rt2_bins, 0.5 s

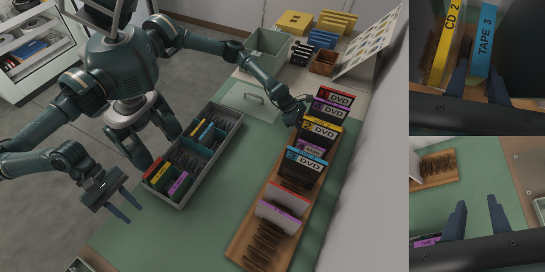R 482 -418 293, 71 0 -71, 0 -100 0, 31. L 743 247 92, 71 1 -71, 2 -100 0, 27. Base. Camera 795 -466 892, -39 47 -79, 82 57 -7

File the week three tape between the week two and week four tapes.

0 128 128 128 128 128 128 183 128 128 128 129 127 128 254 128 128 128
